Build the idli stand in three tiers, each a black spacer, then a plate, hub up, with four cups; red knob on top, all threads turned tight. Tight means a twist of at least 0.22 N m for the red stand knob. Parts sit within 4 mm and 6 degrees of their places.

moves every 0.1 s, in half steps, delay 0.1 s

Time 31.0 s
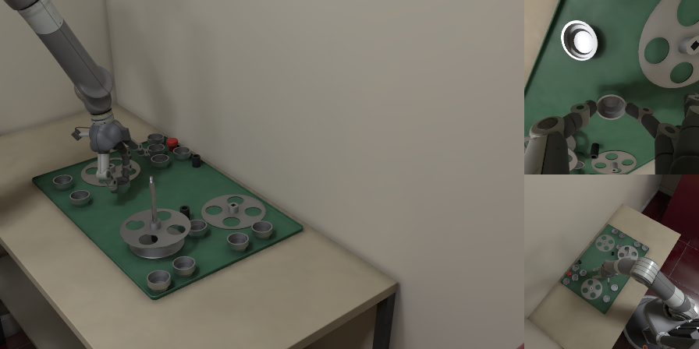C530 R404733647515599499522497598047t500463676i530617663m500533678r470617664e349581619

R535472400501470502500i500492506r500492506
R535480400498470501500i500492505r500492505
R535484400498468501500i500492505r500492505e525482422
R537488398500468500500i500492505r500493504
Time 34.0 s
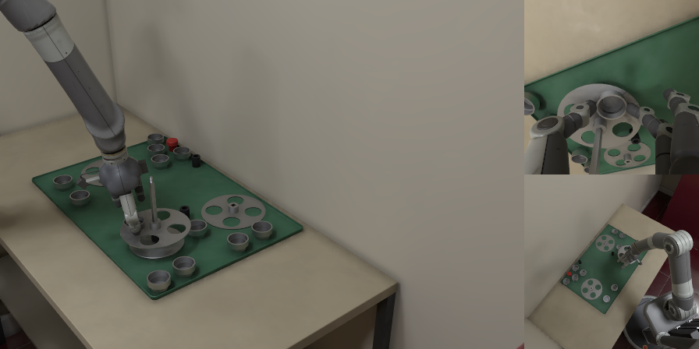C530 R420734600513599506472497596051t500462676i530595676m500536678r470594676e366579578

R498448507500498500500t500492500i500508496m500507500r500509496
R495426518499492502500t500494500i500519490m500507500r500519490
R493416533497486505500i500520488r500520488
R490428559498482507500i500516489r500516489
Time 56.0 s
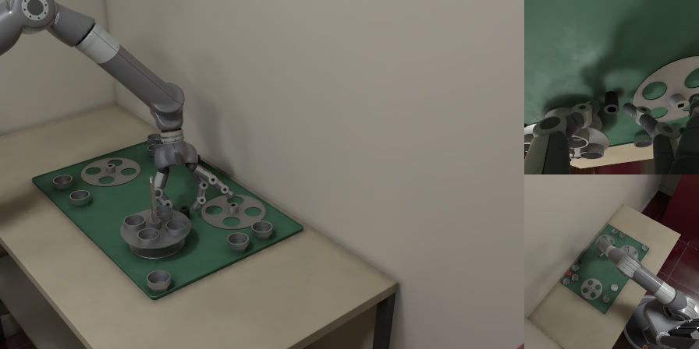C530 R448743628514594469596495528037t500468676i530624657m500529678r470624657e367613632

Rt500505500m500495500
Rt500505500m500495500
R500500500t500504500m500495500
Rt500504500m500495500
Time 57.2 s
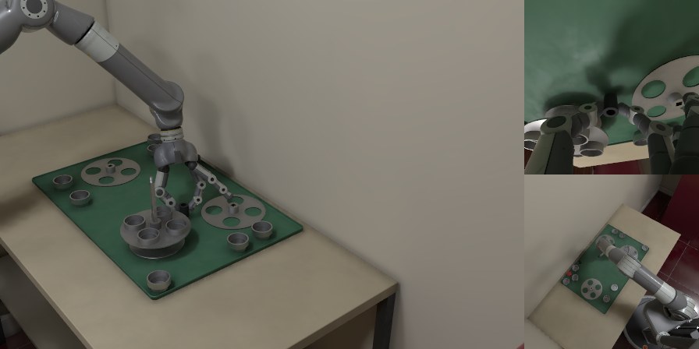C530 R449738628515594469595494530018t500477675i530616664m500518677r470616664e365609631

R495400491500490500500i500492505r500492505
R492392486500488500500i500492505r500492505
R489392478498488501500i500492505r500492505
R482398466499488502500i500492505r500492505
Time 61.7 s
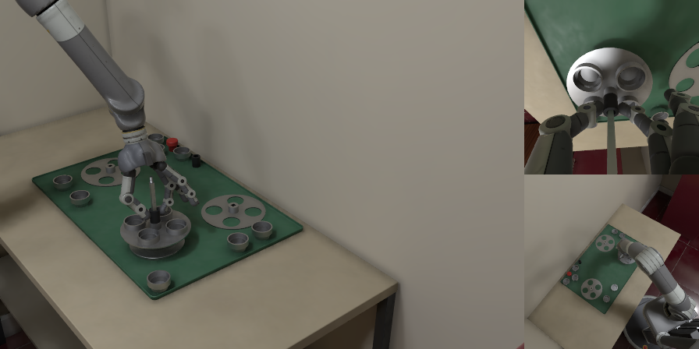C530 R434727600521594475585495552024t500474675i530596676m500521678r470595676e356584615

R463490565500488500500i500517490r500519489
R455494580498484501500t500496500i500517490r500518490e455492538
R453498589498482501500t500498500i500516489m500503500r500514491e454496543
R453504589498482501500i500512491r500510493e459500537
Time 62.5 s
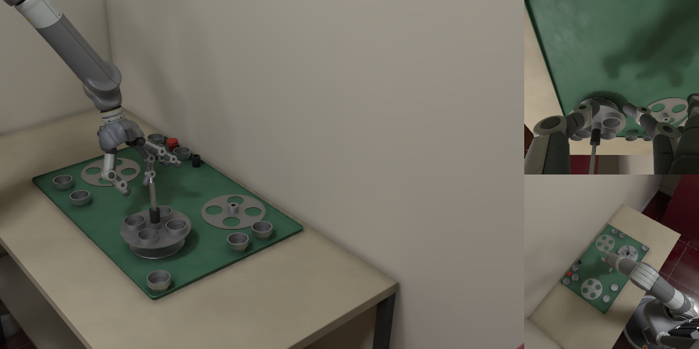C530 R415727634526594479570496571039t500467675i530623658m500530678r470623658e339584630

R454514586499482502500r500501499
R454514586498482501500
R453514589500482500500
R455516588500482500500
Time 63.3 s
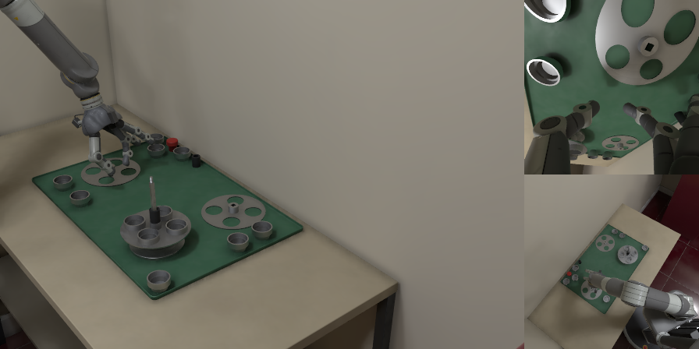C530 R395734673531594486548498588040t500467675i530625657m500530678r470624657e326592644

R460520576500484500500
R465520564502486499500
R476518545502490499500
R487516527
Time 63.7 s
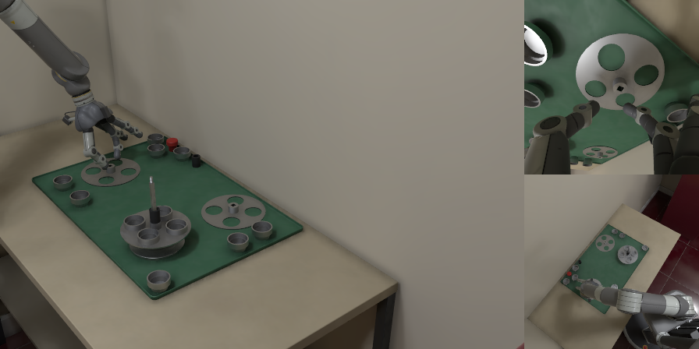C530 R387738689532594489538498593040t500467675i530625657m500530678r470624657e322598649

R495510512
hold
R499500498
hold
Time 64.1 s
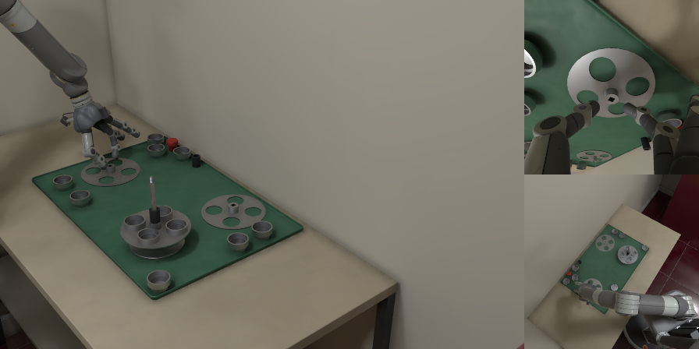C530 R385740692532594490537497593040t500467675i530625657m500530678r470624657e322599650

R500502500t500503500m500496500
R500512500t500504500m500495500
R500524500
R500524500t500504500m500495500
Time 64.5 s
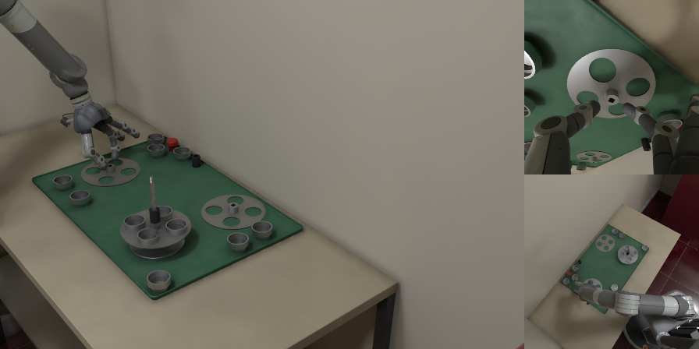C530 R385742691532594490537497593033t500470675i530625657m500527678r470624657e322601651

R500518500t500504500m500495500
Rt500504500m500495500
R499502498t500504500m500499500
Rt500499500m500499499
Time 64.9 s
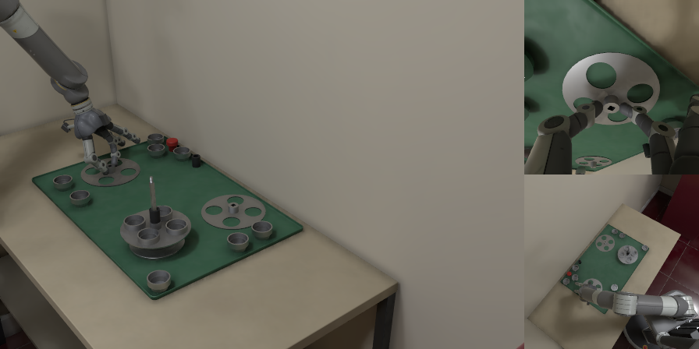C530 R385745692532594490537497593026t500474676i530625657m500523678r470624657e322602652

Rt500507498i500498502m500486495r500497503
Rt500516494i500494505m500472488r500494505
Rt500523491i500492506m500465484r500493506
R500496500i500493506m500467484r500492506
R501488498t500523491i500492506m500467484r500492506
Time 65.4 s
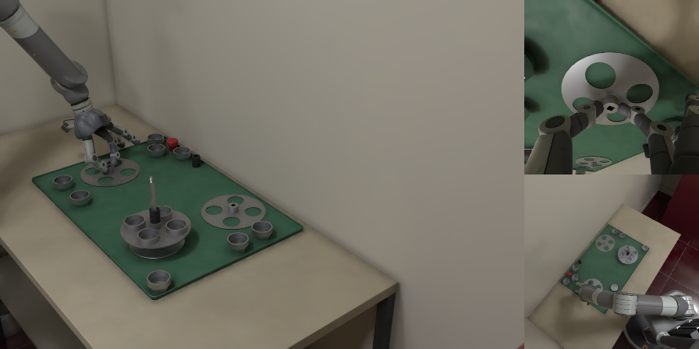C530 R385745692532594490537497593021t500475675i530618663m500520677r470618662e322602652

R504466493i500492506r500492506
R508444483i500492506r500492505
R517426466500502500500i500492505r500492505
R528418446r500492505
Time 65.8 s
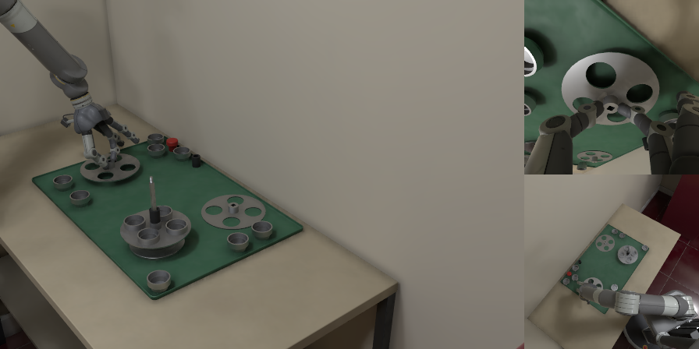C530 R387736689533594490537497593021t500475675i530610669m500520677r470609669e322594646

R537422433500504500500i500498501r500492505
R538430424i500496502r500492504
R540436422498504501500e505450446
R541440419498504501500i500496502r500495502
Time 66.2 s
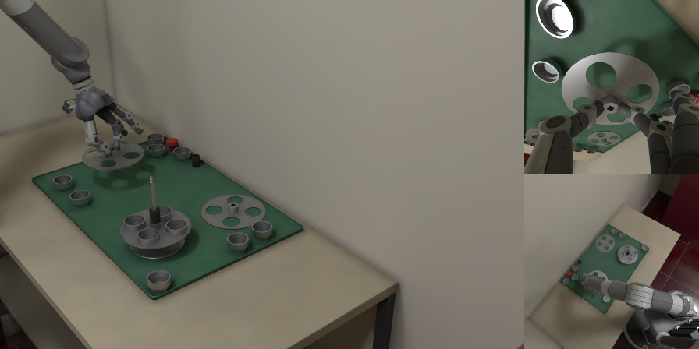C530 R394720674532594490539497592021t500475675i530604672m500520677r470599674e324581633

R542442417498504501500i500496502r500497502
R544446414498504501500
R546448414500504500500i500496502
R544450414500504500500
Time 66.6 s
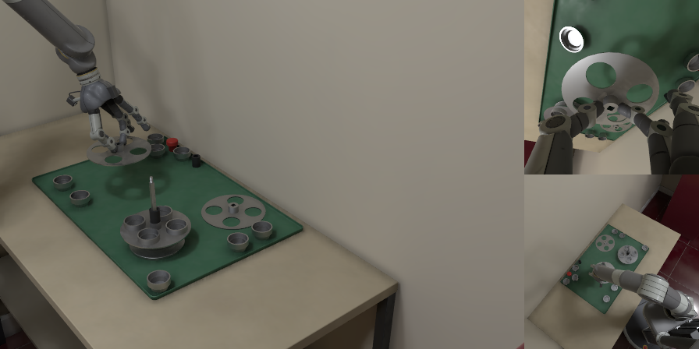C530 R404708655532594489541497591021t500475675i530599675m500520677r470596676e326571620

R544452414498504501500
R546454414498504499500
R548456413499504498500
R546458409500504500500
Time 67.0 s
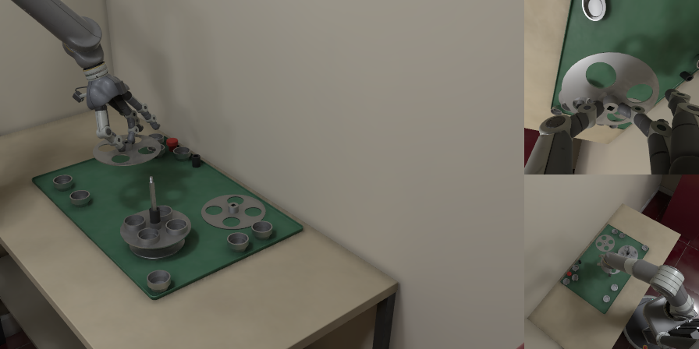C530 R414697636532594488543497590021t500475675i530597676m500520677r470595677e328566607

R546460409498504501500
R546464409498504501500
R548472409500504500500
R548484407500504500500
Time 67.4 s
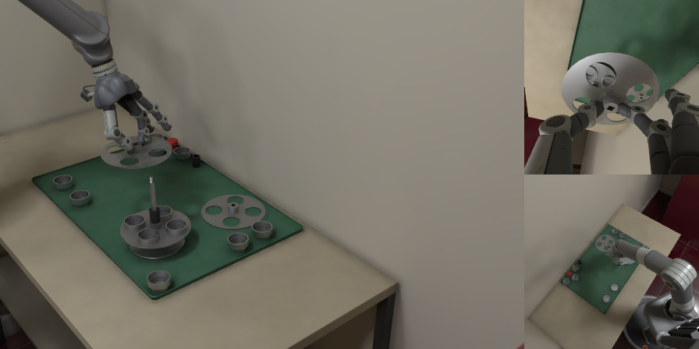C530 R424689616531594487546497589021t500475675i530597676m500520677r470595677e330563598

R542504417499504498500
R533522434
R520530461498502501500
R508530483
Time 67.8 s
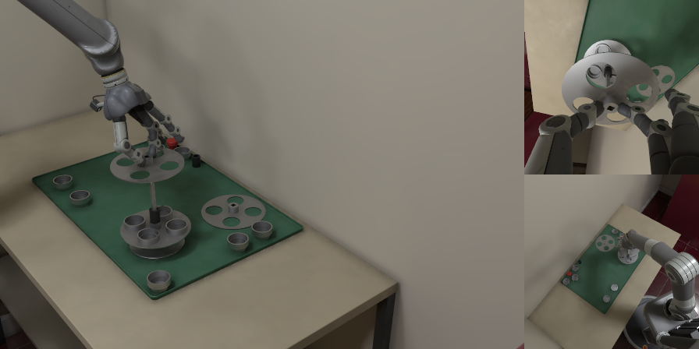C530 R433691600531594486548497588021t500475675i530597676m500520677r470595677e337565595

R503518495
hold
hold
hold
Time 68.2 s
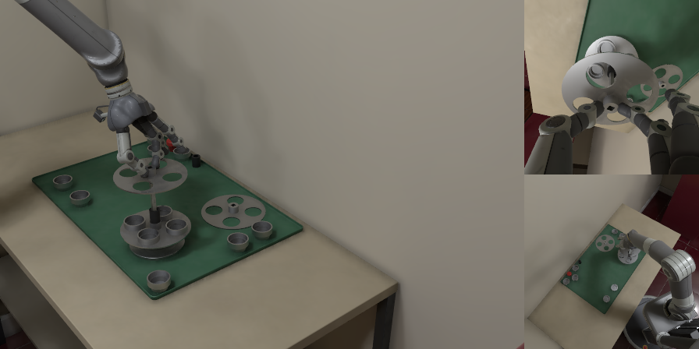C530 R433695598531594486548498588021t500475675i530597676m500520677r470595677e338565596

hold
R501500502
R501504504502498499500
R501512504
R500520500e508508514
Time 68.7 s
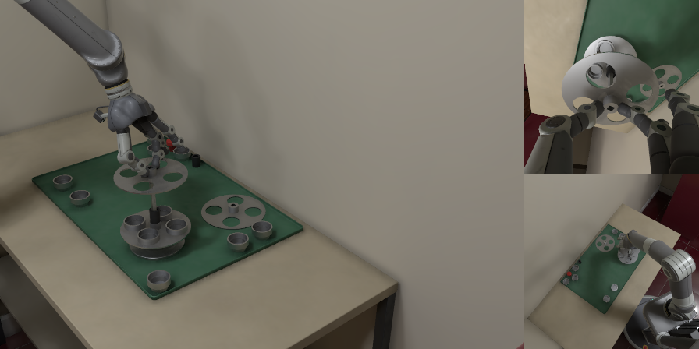C530 R434696599531594487547497588021t500475675i530597676m500520677r470595677e339566596

R499524498
R500522500
R500516500
R500512500
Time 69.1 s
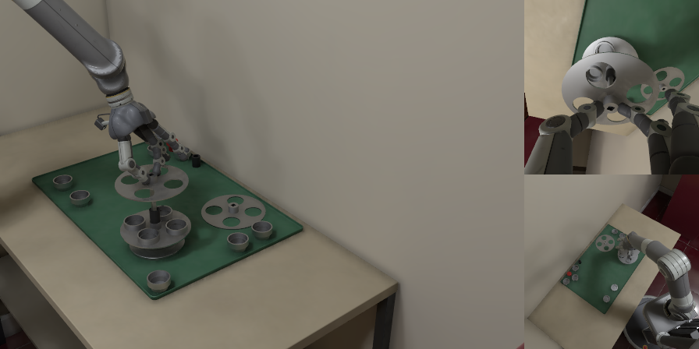C530 R434701599531594486548497588021t500475675i530597676m500520677r470595677e341568599

Rt500523490i500499500m500468485r500500499
hold
Ri500498500
hold
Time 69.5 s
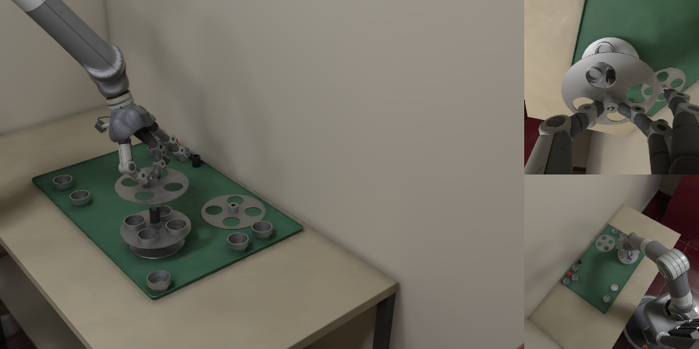C530 R434702599531594487547497588021t500476675i530596676m500520677r470595676e342568599

R500502500
R500520500
R500542500
R500560500500498500500
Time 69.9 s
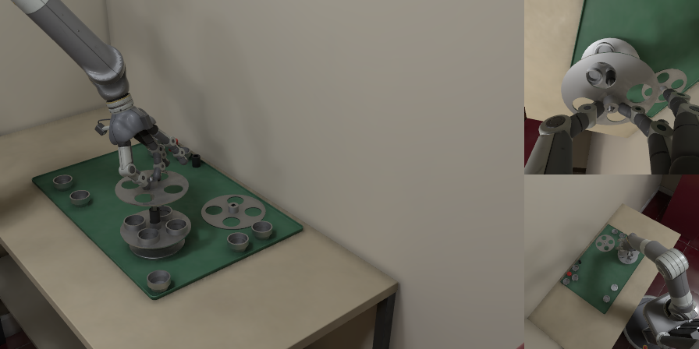C530 R434707599531594487548497588021t500476675i530595676m500520677r470595676e344570601

R500566500
R500554500
R500536500
R500516500
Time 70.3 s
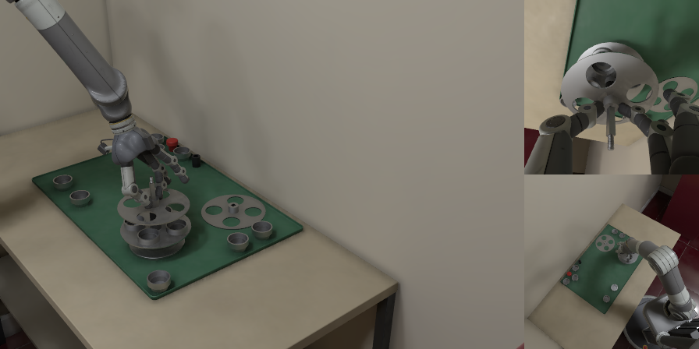C530 R434718599531594487547497588021t500476675i530595676m500520677r470595676e351575605

hold
hold
R500500500t500517493m500474489
Rt500506498m500491497
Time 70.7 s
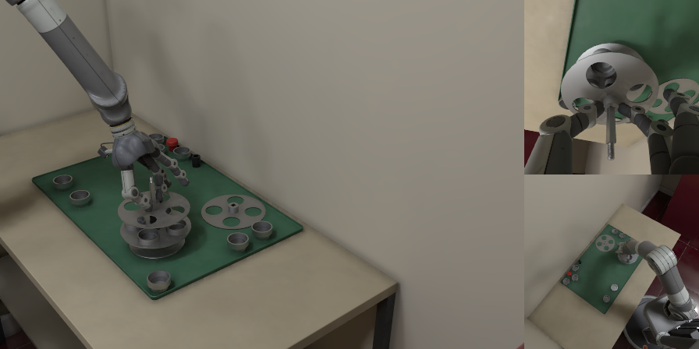C530 R434719599531594487547497588021t500476675i530595676m500520678r470595676e352576605

Rt500499500m500501500
R500496500t500498500m500502500
R505478494t500497500m500503500
R512460484t500496500m500503500
R530466460502506506500t500488500i500514493m500513500r500514493
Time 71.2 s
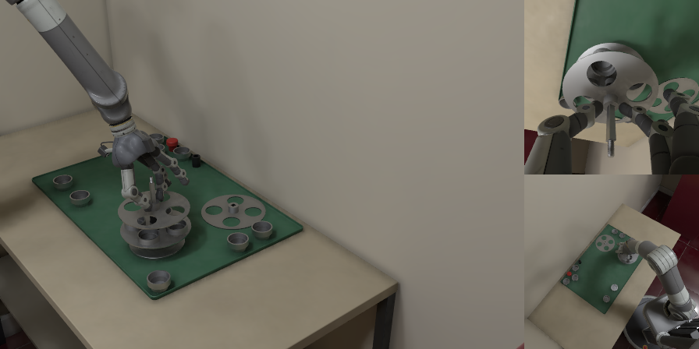C530 R435716598531594487547497588027t500473675i530595676m500523678r470595676e350574602

R549486438505514511500t500482501i500520489m500519500r500517491
R558510421509520516500t500485501m500517500r500520488
R550524408511524518500i500515490r500516489
R525530401513524517500i500512491r500512491
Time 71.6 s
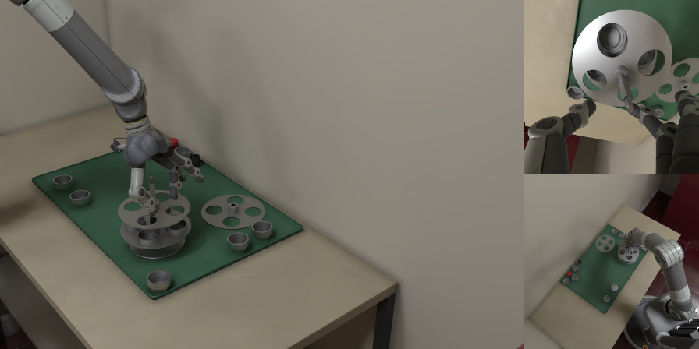C530 R444714584521597488557498582061t500457676i530613666m500541678r470614665e362578590

R502532399515524514500r500507494
R484540403515524514500i500504496r500504496
R477550413515524514500
R482564437514520513500i500503497e540540451
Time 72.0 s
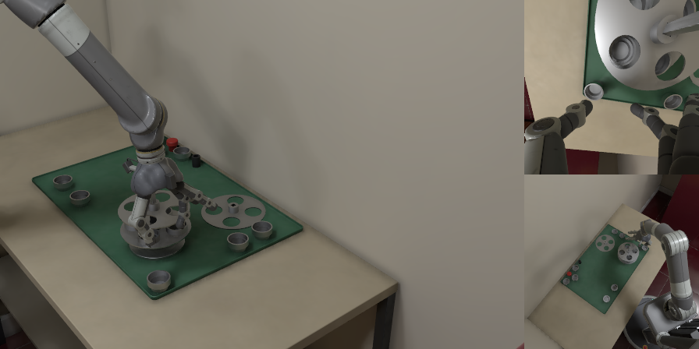C530 R444723563507600496571498570065t500455676i530622659m500543678r470623658e371584574

R487572462511516509500i500503497e540546465
R493560483
R498540494
R499518498i500503497
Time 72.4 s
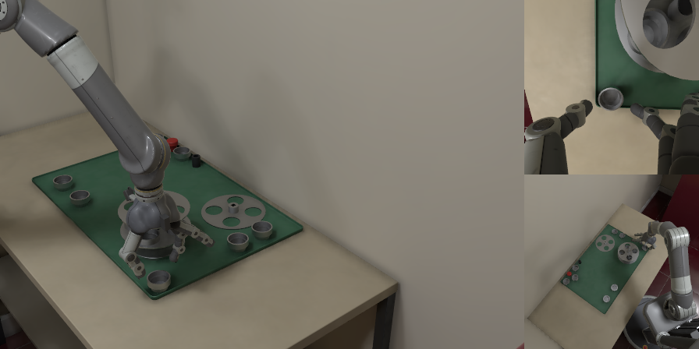C530 R441736555501600502578498563065t500455676i530621661m500543678r470624657e378593569

R498506501
hold
Ri500503497
hold
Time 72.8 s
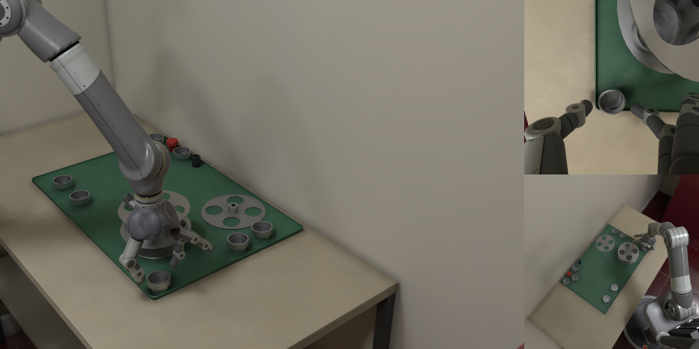C530 R441738555502600502578498563065t500455676i530619662m500543678r470624657e379593569

Ri500503497
R500506500t500505500i500506494m500495500
R502518499
R502526499t500505500m500495500
R500522500t500505500m500495500
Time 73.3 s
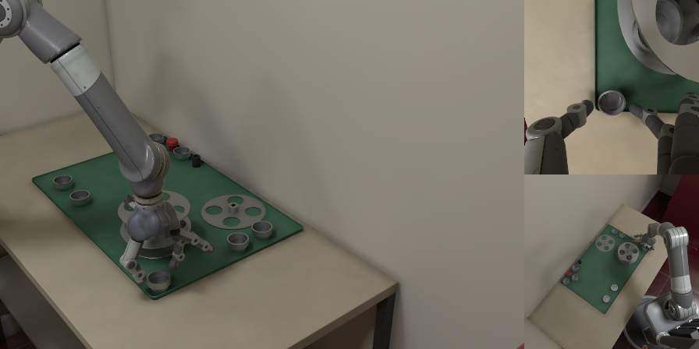C530 R442740555502600502578498563058t500458676i530619662m500540678r470624657e380595569

R498514501500502500500t500505500m500495500
Rt500506500i500506495m500495500
Rt500502500m500499500
Rt500505498i500504497m500492498r500498502
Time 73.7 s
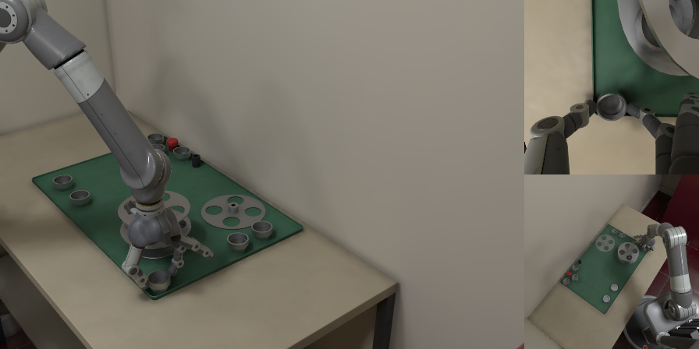C530 R441743555502600501578498562050t500462676i530621660m500536678r470624657e381596569

R500486500t500510497i500497502m500483496r500495505
R500462500t500515496i500492507m500476493r500493506
R498432507i500492506m500478494r500492506
R494410514t500515496i500492506m500477493r500492506
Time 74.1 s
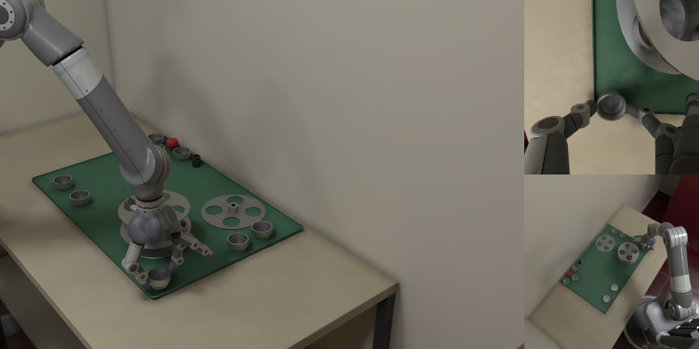C530 R441737555502600502578498562047t500463676i530618662m500534678r470619662e377591570

R491402528i500492506r500492506
R486408544i500492505r500492505
R479426562i500492505r500492505
R472450581i500494504r500492505
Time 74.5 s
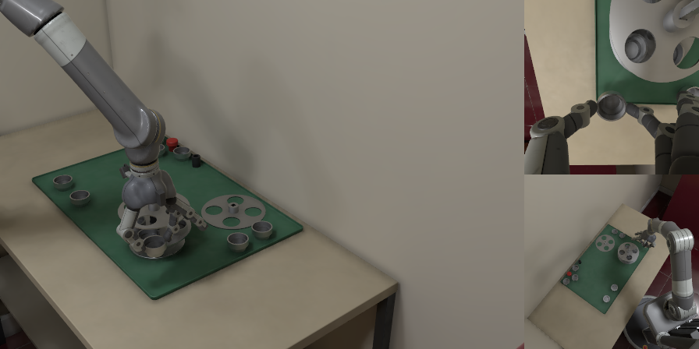C530 R439717563503600502578497562047t500464675i530608670m500534678r470609669e365579575

R472474589i500493504r500492505
R475492586r500492504
R480506566i500497501
R486516539i500498501r500496502
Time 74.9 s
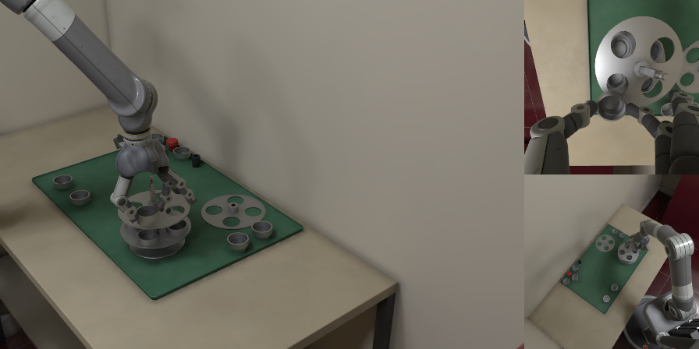C530 R433712581502600501578498562047t500464675i530601674m500534678r470599674e360575583

R492518517i500497501r500496502
hold
R501500502
Ri500497501r500499500
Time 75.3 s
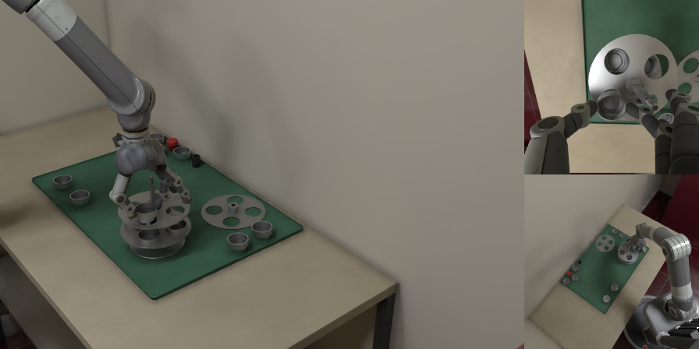C530 R432715585502600501578498562047t500464675i530597675m500534678r470595676e361576584

hold
R502506499
R500516500502500499500
R500522500
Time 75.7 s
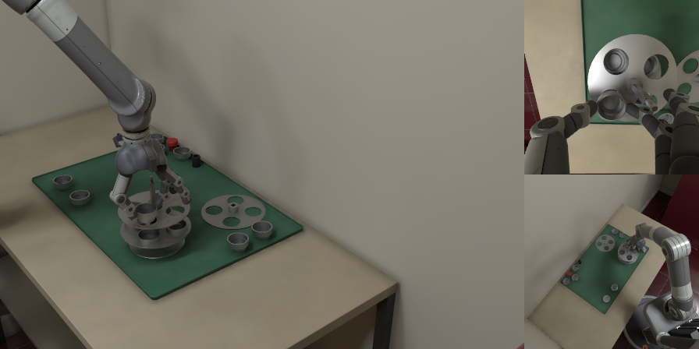C530 R432717585502600502578497562047t500464675i530595676m500534678r470594676e361577584

R499520498
R500512500
R500504500
hold
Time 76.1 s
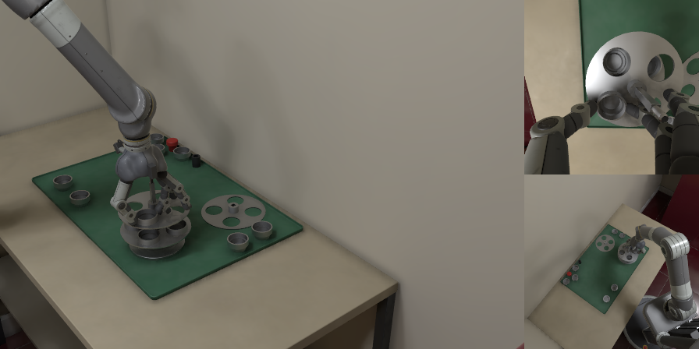C530 R432720585502600502578497562047t500464675i530595676m500534678r470594676e363578584

hold
R500500500t500508499m500488498
R500502500t500501500m500499500
Rt500498500m500501500
R500496500t500497500m500502500
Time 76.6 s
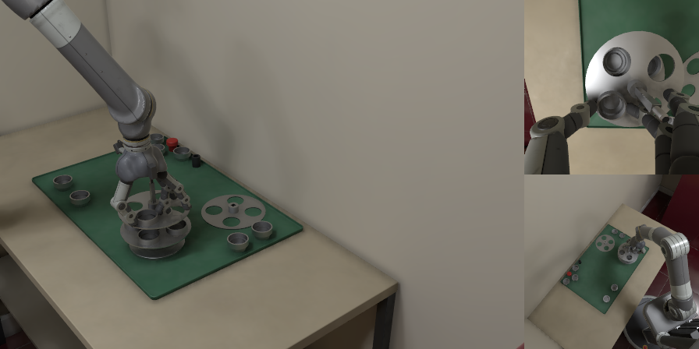C530 R432720585502600502578497562050t500462676i530595676m500536678r470594676e363578584

R498472501t500496500m500503500
R496444499t500493500i500508496m500507500r500509496
R491416496i500517491r500517491
R484404494i500517491r500517490
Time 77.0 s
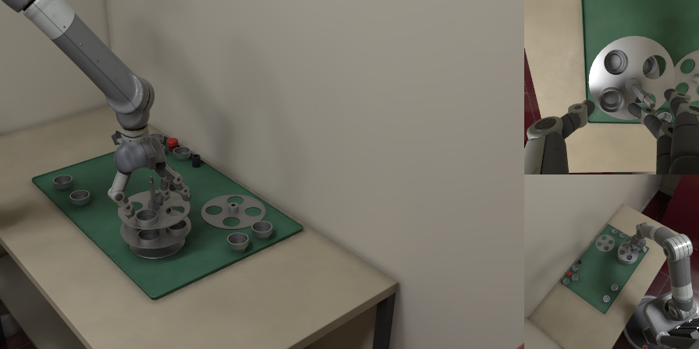C530 R431709585502600502578497562061t500457676i530602673m500541678r470602673e356573583

R469414488i500516489r500516489
R452434487i500514489r500514489
R435472498i500511491r500511492
R425508514r500507495
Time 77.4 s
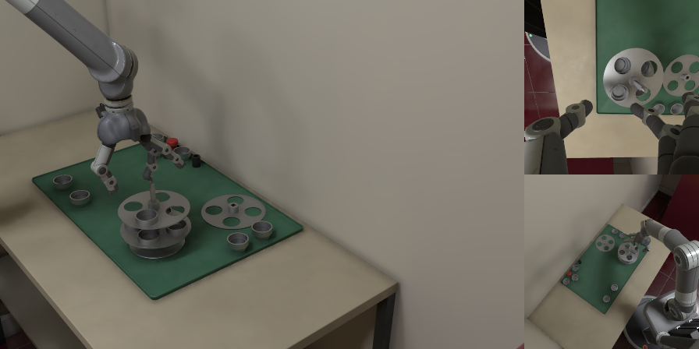C530 R421695583503600503578496562065t500455676i530621660m500543678r470621660e342564580

R424530541r500503497
R427536563i500502499
R430538575500498500500r500501499
R435538577500494500500r500503497
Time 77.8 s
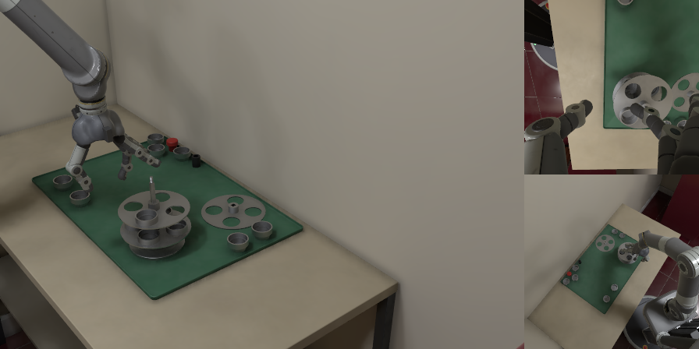C530 R405702595503600502578496563065t500455676i530625657m500543678r470620661e335562582

R436538581500486500500r500503497
R439538584501478502500r500505496e498504536
R442536586501476502500
R446536585500476500500r500505496
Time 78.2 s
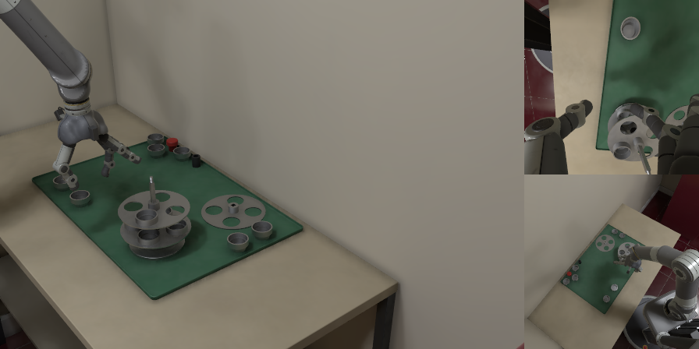C530 R391710614502600502568497573065t500455676i530625657m500543678r470622659e335563590

R444538585500476500500
R444538585502476499500
R446538587502476501500
R448538586501476502500
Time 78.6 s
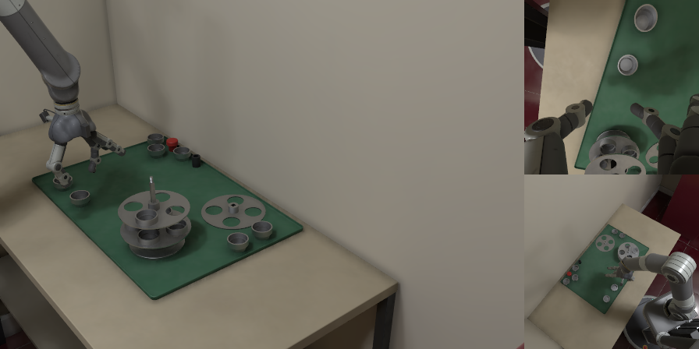C530 R379719632501600502554497584065t500455676i530625657m500543678r470625657e336566600

R446538587500476500500
R444540585502476499500
R446540585502476499500
R449540584500476500500
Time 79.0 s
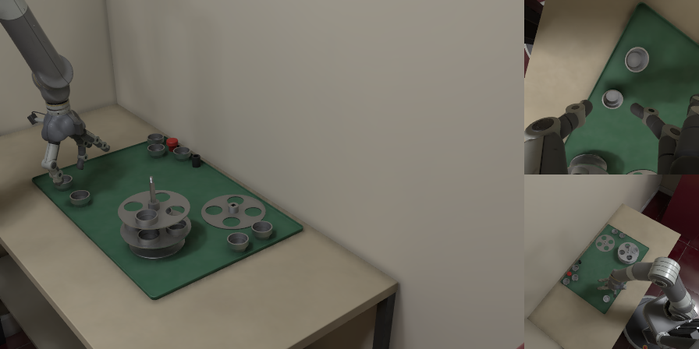C530 R367728651501600502537498593065t500455676i530625657m500543678r470625657e337572613

R452540577500478500500
R457538567502482501500
R470532546502490501500
R483524526502494499500
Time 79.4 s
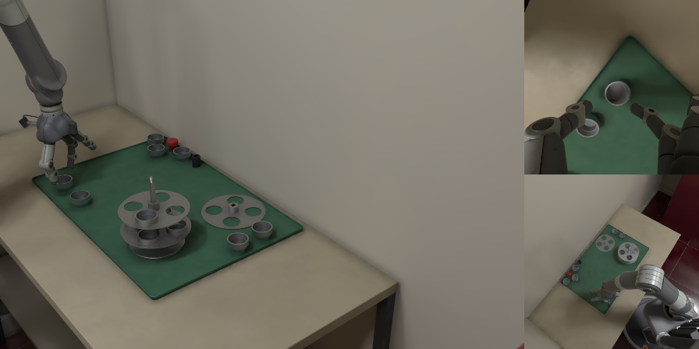C530 R358736666500600502525498597065t500455676i530625657m500543678r470625657e336579625

R493512510
R499502502
R502500499
hold
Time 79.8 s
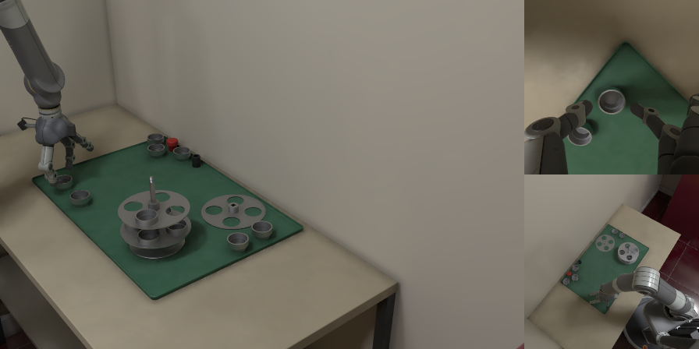C530 R357738667501600502524498597065t500455676i530625657m500543678r470625657e336580627

R500502500t500504500m500496500
R500512500t500505500m500495500
R502522499t500505500m500495500
R502524499t500505500m500495500
